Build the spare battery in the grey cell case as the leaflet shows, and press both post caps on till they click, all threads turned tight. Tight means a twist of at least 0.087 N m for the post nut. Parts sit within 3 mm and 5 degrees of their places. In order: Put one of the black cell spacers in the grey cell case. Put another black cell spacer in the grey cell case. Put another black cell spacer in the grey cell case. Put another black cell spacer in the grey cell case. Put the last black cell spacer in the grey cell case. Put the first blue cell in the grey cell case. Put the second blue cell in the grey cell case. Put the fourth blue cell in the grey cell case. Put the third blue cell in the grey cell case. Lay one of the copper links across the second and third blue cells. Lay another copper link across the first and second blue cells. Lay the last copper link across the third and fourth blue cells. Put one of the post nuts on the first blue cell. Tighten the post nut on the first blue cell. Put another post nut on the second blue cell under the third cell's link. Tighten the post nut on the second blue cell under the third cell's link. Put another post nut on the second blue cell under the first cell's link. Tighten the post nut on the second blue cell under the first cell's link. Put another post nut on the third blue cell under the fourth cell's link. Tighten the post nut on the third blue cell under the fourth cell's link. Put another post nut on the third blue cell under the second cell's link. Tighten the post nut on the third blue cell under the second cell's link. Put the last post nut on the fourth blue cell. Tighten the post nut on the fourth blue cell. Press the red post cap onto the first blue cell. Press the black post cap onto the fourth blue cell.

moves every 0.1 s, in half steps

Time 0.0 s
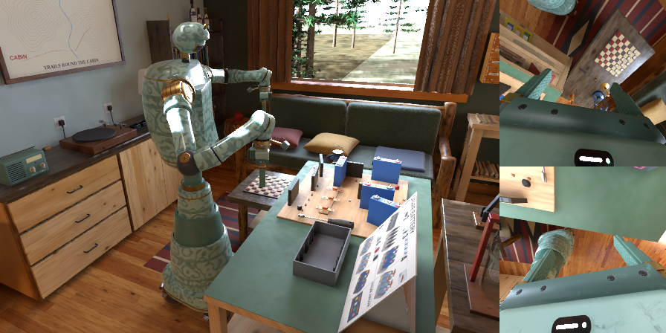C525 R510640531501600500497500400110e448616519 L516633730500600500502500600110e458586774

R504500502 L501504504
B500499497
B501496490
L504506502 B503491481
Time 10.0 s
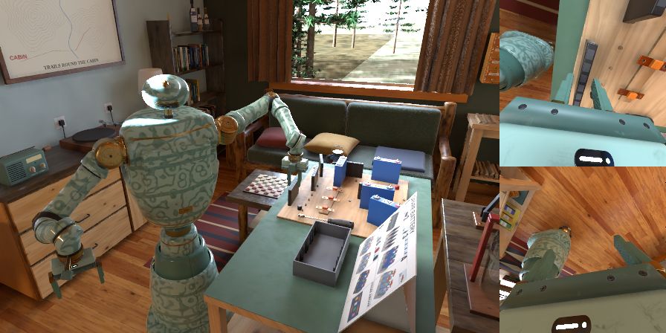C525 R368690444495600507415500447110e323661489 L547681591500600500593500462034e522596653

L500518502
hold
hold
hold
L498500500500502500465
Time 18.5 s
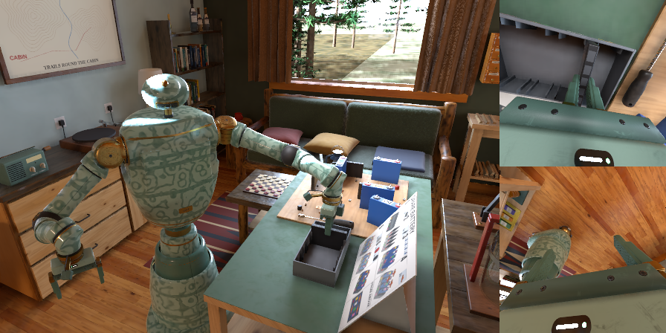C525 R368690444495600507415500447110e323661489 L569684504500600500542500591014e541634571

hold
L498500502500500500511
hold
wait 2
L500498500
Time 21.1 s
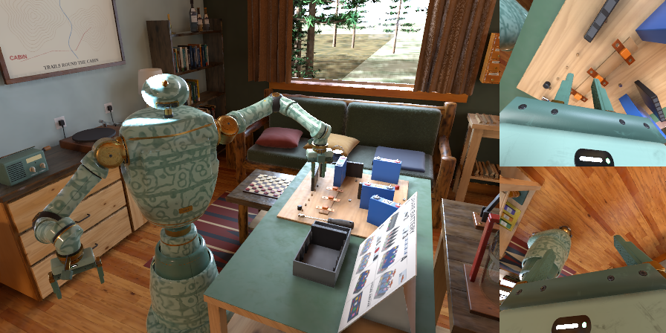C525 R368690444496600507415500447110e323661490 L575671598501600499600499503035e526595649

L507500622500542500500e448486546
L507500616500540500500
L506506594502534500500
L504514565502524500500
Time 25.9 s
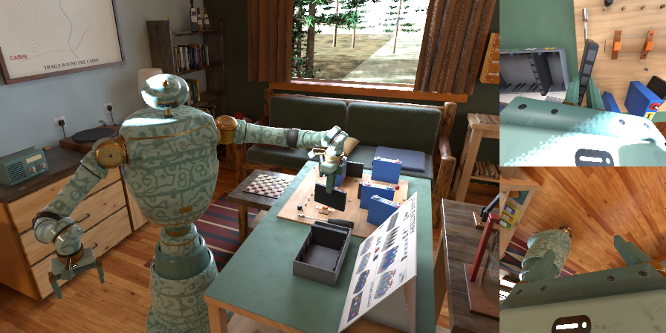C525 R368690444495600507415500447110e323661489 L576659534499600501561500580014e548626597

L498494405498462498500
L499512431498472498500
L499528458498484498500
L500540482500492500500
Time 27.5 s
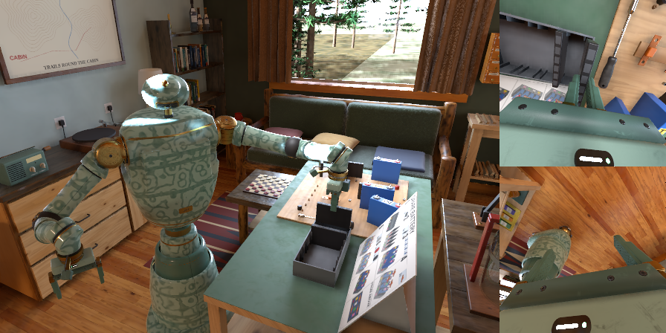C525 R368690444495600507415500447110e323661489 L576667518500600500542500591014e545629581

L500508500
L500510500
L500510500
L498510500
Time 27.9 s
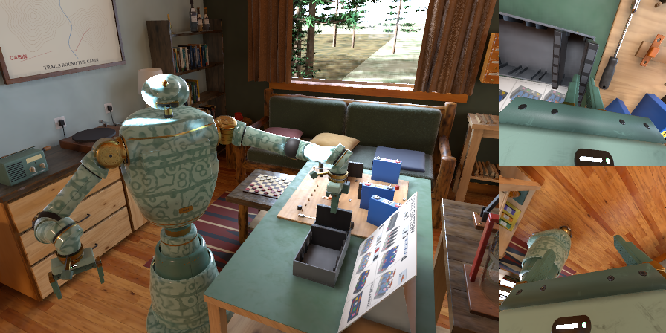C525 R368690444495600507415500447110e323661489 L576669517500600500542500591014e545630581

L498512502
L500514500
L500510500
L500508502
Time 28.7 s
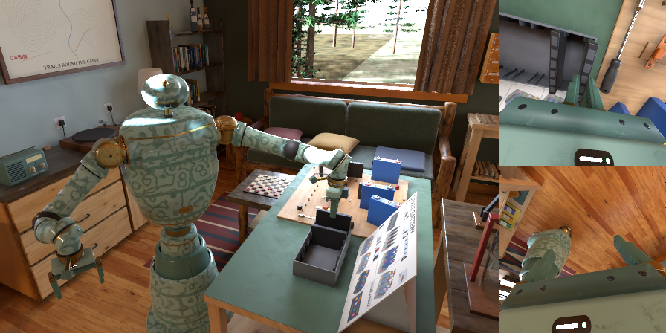C525 R368690444495600507415500447110e323661489 L576675517500600500542500591014e545632582

L500510502
L500510502
L500510502
L500510500
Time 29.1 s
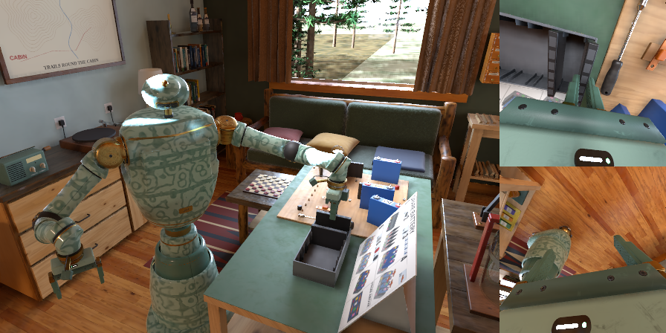C525 R368690444495600507415500447110e323661489 L576677517500600500542500591014e544634582

L500510500
L500510500
L500510502
L500510502
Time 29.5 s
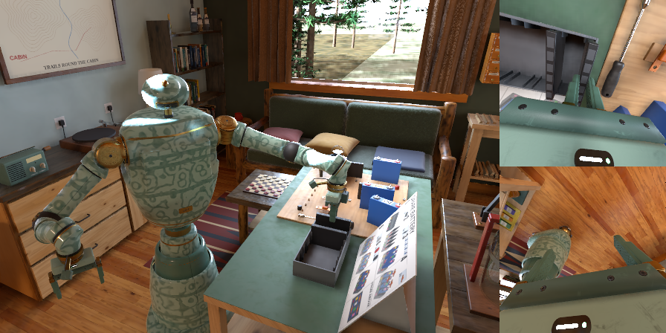C525 R368690444495600507415500447110e323661489 L576679517500600500542500591014e544635582

L500510500e496512499
L500510500e494512497
L500510500
L500510502
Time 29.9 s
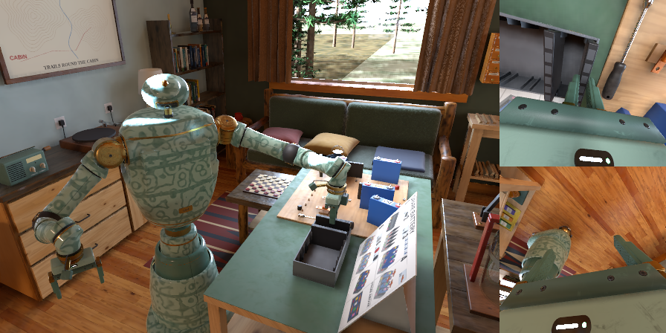C525 R368690444495600507415500447110e323660489 L576682517500600500542500591014e543636582

L500510502
L500508500
L500504500
L500504500
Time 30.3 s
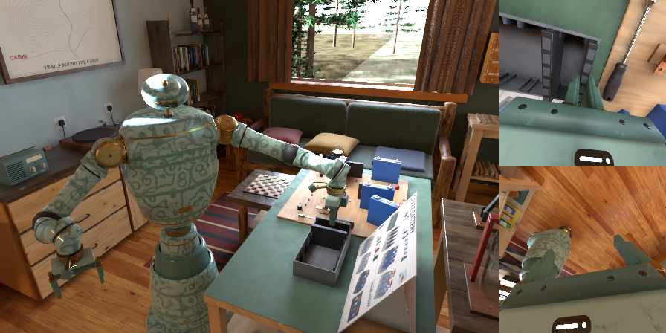C525 R368690444496600507415500447110e323661490 L576683517500600500542500591014e543637582

L500506500
hold
L502500500
hold
L500500500
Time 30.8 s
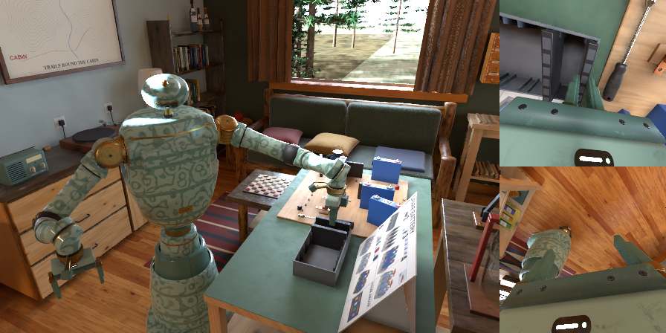C525 R368690444495600507415500447110e323661490 L576683517500600500542500591014e543637582

hold
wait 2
L500500500500500500511
hold
hold
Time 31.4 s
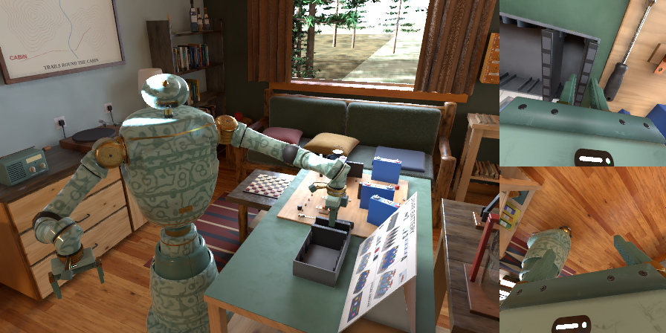C525 R368690444495600507415500447110e323661490 L576683517500600500542500591025e543637582

hold
L500488502
L499466504
L500450512500502500510
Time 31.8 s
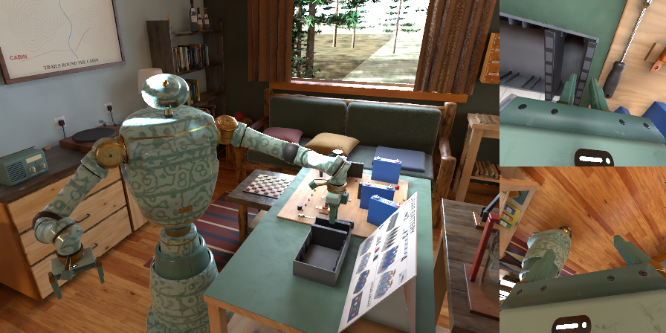C525 R368690444495600507415500447110e323661490 L576679518500600500542500591027e544636582

L503452525500506500500
L504462547500512500500
L508474578500518500500
L511482604500524502500
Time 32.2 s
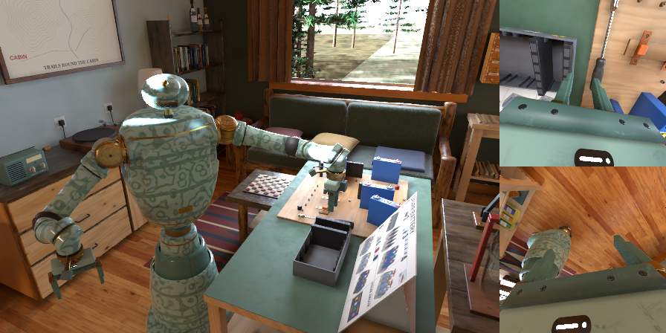C525 R368690444495600507415500447110e323661490 L577672530501600500551500586035e546632591

L513486621500528502500
L512488625500530500500
L512486625502530500500
L510486624502530502500
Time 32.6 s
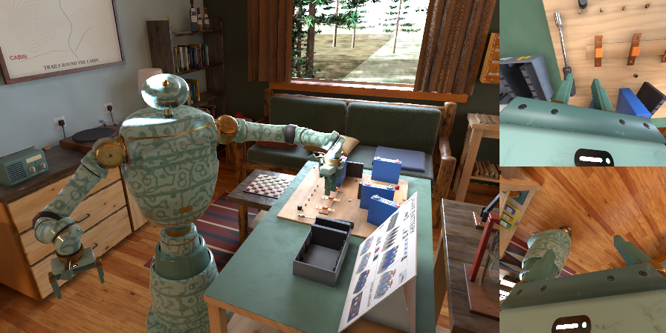C525 R368690444496600507415500447110e323661490 L580669555501600500568500573035e545626616

L510486624502530502500
L512486625502530502500
L512484625500530502500
L512484627500530500500
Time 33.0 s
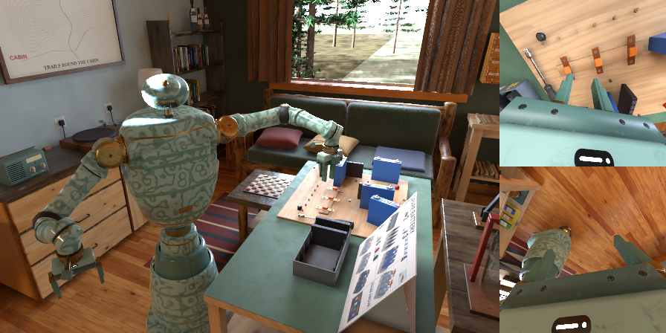C525 R368690444496600507415500447110e323661490 L583667582500600500583501557035e538607636

L512484627500530500500
L512486625500530500500
L514488625500530500500
L514488623502530500500
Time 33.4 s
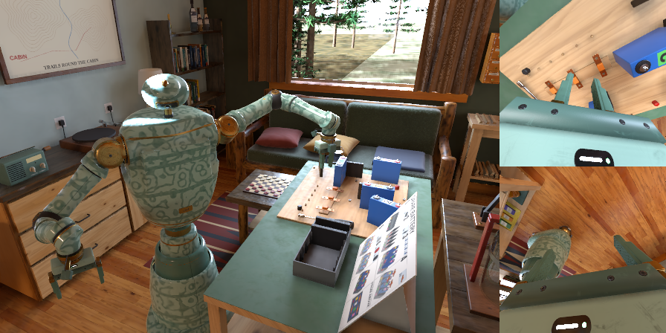C525 R368690444496600507415500447110e323661490 L586664608500600499593500537035e527593646

L512490625502530500500
L512494627502530500500
L512500625500530500500
L514510623500530500500
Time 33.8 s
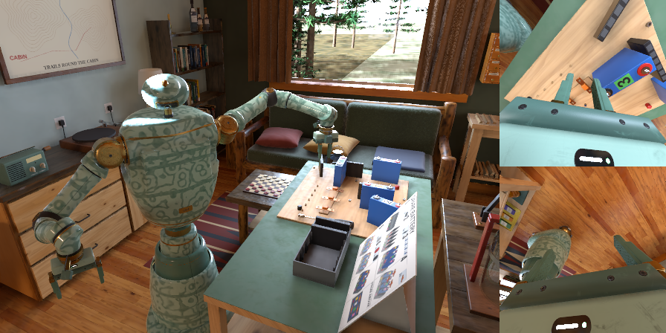C525 R368690444496600507415500447110e323661490 L588663634500600499599500516035e520591653

L513524621502530500500
L513532617502530500500
L512534610500528500500
L510534594500524498500
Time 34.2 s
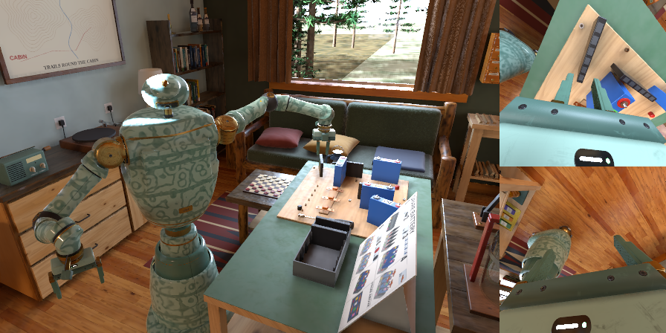C525 R368690444496600507415500447110e323661490 L591670658499600499600501496035e520598656

L507534568502518498500
L505526537
L504512513502504500500
hold
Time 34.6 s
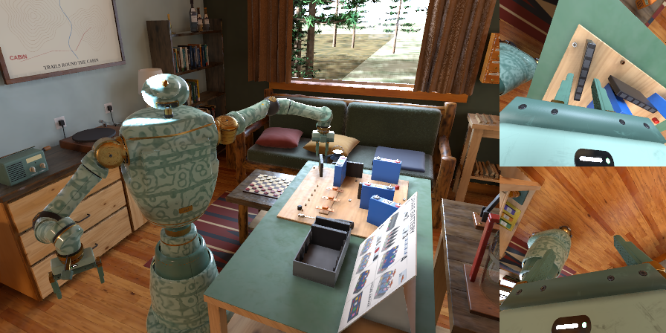C525 R368690444495600507415500447110e323661490 L592674665499600500599501489035e522602655

L500500500
hold
hold
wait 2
L500516498
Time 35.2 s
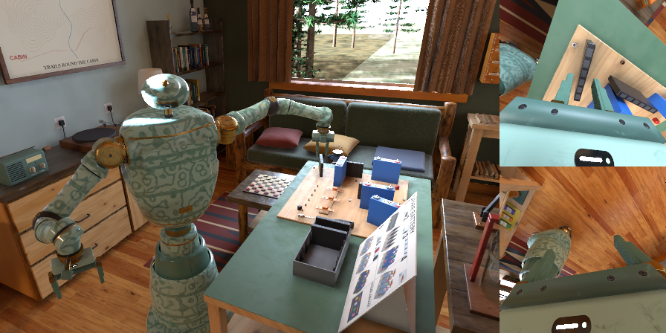C525 R368690444495600507415500447110e323661490 L592674665499600500599501489035e522602655

L499530496
L501534496
L500530500
L500522500
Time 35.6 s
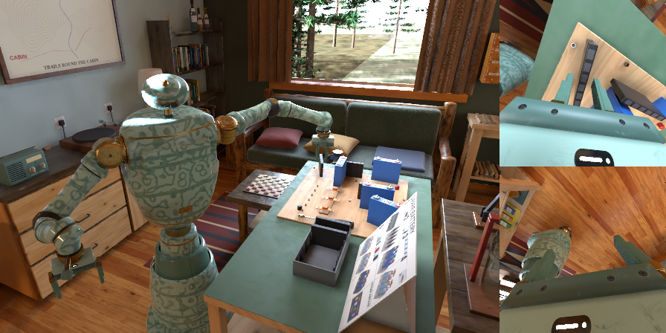C525 R368690444495600507415500447110e323661490 L592681665499600500599501489035e523605654

L498516500
L500508500
hold
L500500500
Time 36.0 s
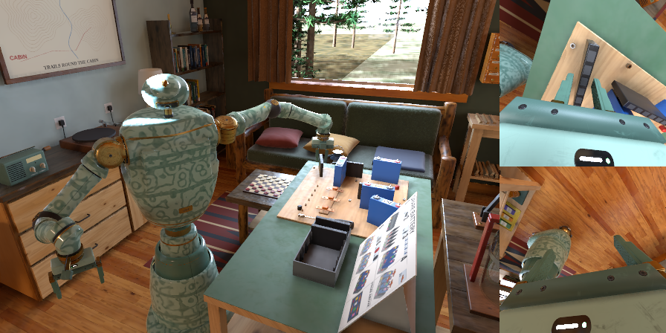C525 R368690444495600507415500447110e323661490 L592683665499600500599501489035e524605654

hold
L498500502500500500465
hold
L500498500
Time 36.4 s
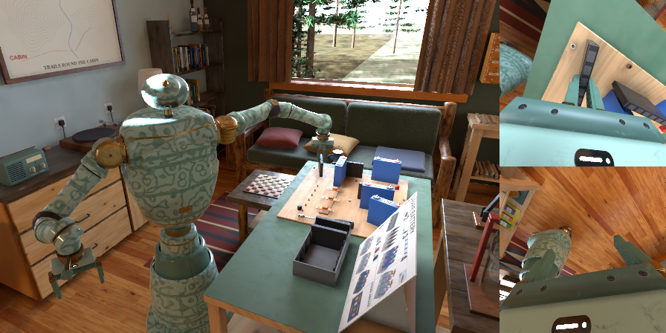C525 R368690444495600507415500447110e323661490 L592683665499600500599501489014e523605654

hold
hold
hold
L500472500
L500442500
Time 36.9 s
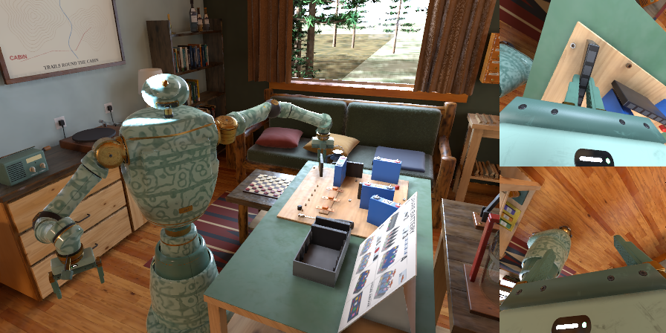C525 R369690444495600507415500447110e323661490 L592681665499600500599501489014e523605654

L498420502
L498412500
L499412496500502500500
L495418489500506500500
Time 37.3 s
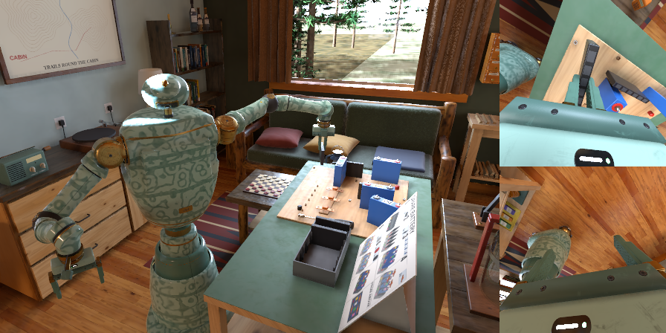C525 R368690444495600507415500447110e323661490 L592664665499600500599501489014e520598656

L488436470500514500500
L479452447500526500500
L468458419500540500500
L461460396498550500500
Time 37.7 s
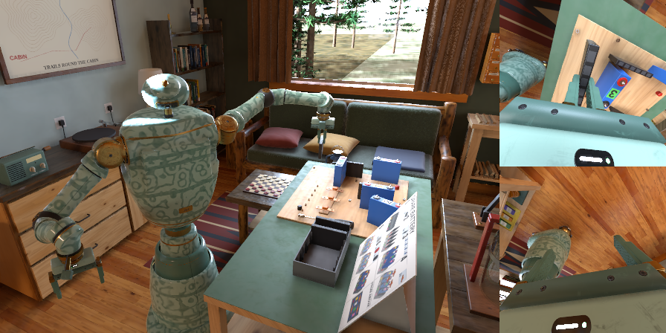C525 R368690444495600507415500447110e323661490 L588652654500600501596500471014e515592658

L455468383498554500500
L453480381498556502500e487494506
L453496379500556502500e502506502
L453512377500556502500
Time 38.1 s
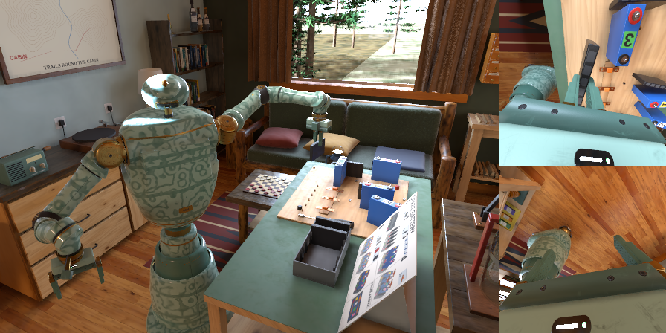C525 R368690444495600507415500447110e323660490 L579648630501600501577500437014e512589659

L454522375498558502500
L453524377498558502500
L453524379498558502500
L453526377498556502500
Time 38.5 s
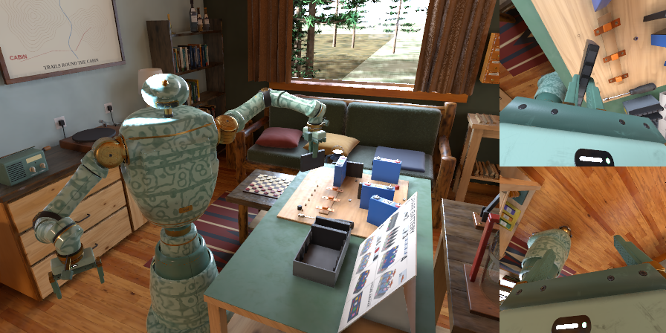C525 R368690444495600507415500447110e323660490 L569652604500600501545500411014e518593656

L453526379498556502500e558540459
L453524379500556500500e563548450
L457522383498554500500e562550443
L460522390498550500500
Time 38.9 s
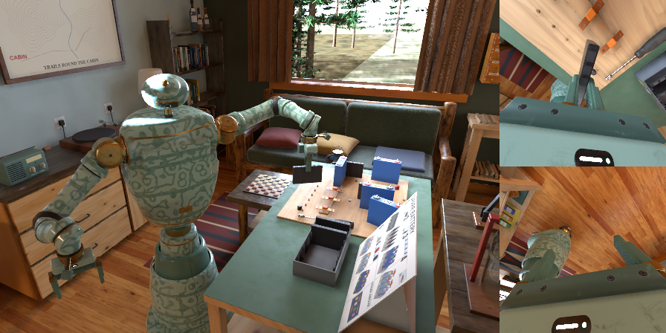C525 R368690444495600507415500447110e323661490 L559657579500600500506500400014e531602646

L469516415498540500500
L475512440500528500500
L488506470500514500500
hold
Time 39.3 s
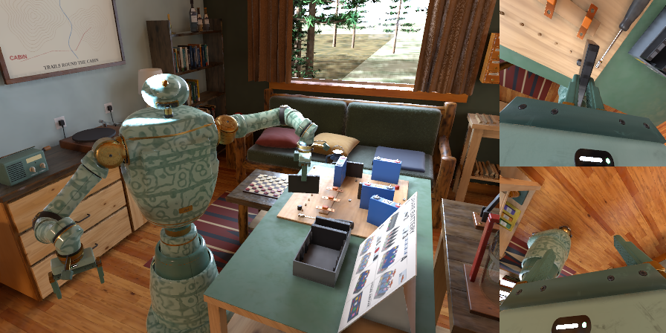C525 R368690444495600507415500447110e323660490 L554660565500600500485500401014e538609636

hold
hold
hold
L498498500 B500501499
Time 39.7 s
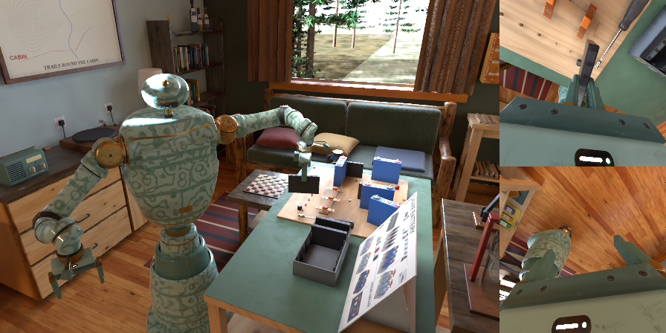C525 R368690444495600507415500447110e323661490 L554660565500600500485500401014e538609636

B502508490
B506520474
L504502502500500502500 B510534456
B514544444
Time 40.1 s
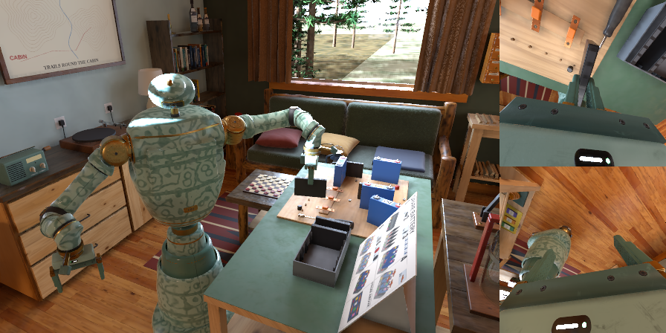C525 R366691451496600507411500455110e325660498 L562660555500600500476500403014e550609629

B515547438
B515546439
L498498498 B512540448
B509529463
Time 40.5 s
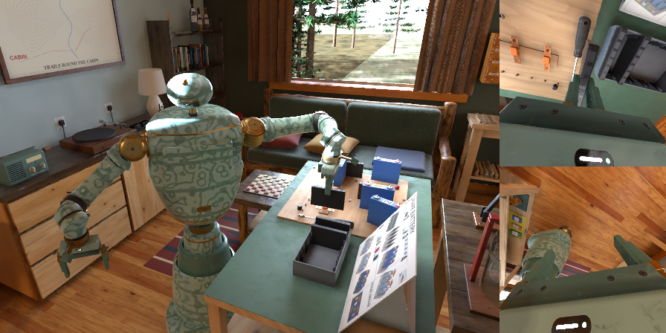C525 R365690464497600508405500470110e332661518 L575660534499600500460500408014e575609609

B504515480
hold
hold
hold
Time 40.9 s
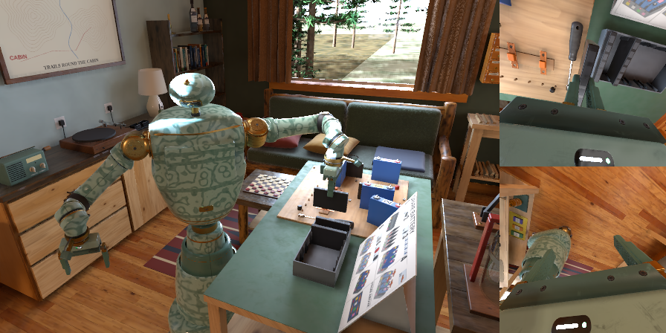C525 R364690466498600508404500472110e333661522 L576660531500600500458500409014e580609604

hold
hold
hold
L491488479
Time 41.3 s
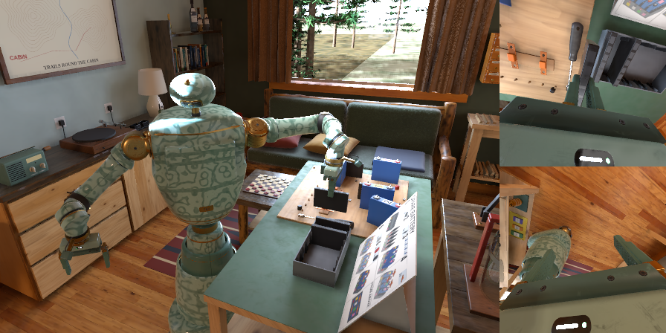C525 R364690466498600508404500472110e333661522 L576660531500600500459500409014e580609604

L484482454
L476486422
L467494397
L461498382
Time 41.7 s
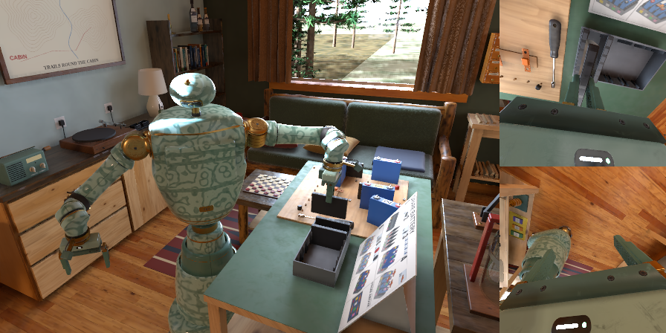C525 R364690466497600508404500472110e333660522 L570658514499600501458500409014e582619587

L459498378
L459500378
L459504382
L465516397
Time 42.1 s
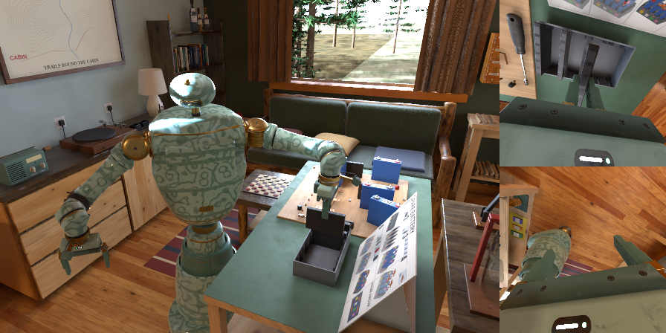C525 R364690466497600508404500472110e333660522 L561658488500600501458501409014e576625559

L473532416
L479542443
L488540466
L496526485
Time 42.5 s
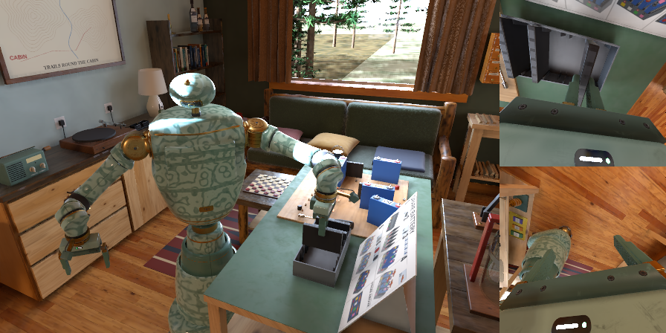C525 R364690466497600508404500472110e333660522 L558666477500600501458501409014e570631547

hold
hold
hold
L500500502
hold
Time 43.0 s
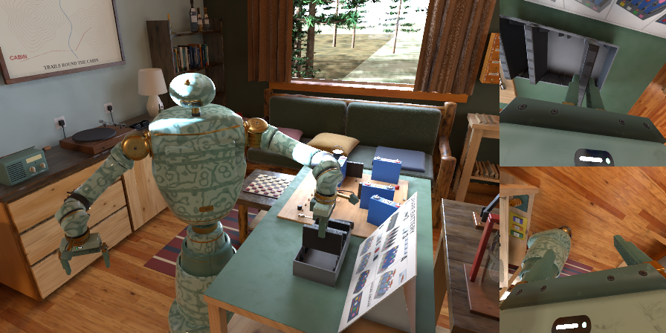C525 R364690466498600508404500472110e333661522 L558667477500600500458500409014e569632547

hold
hold
L498498500
L496498499500502502500
L494500499
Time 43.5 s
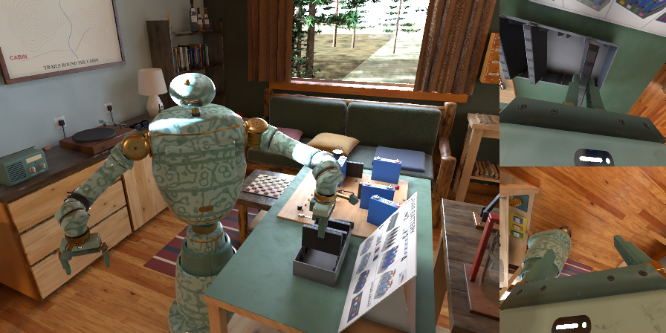C525 R364690466498600508404500472110e333661522 L557667477499600500458500409014e569632546

L496506499
L498510502
L500510502
L500510502
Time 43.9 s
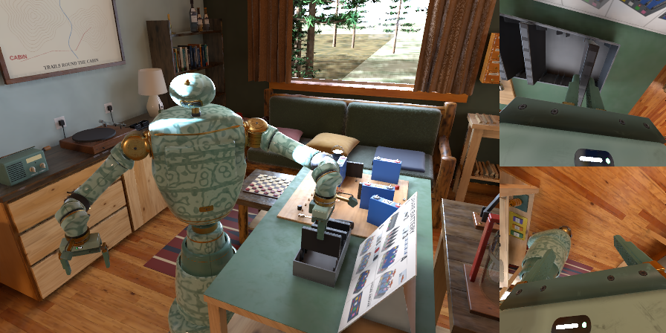C525 R364690466498600508404500472110e333661522 L557669477499600500458500409014e569633547

L500510500
L500510500
L500510500
L500510502
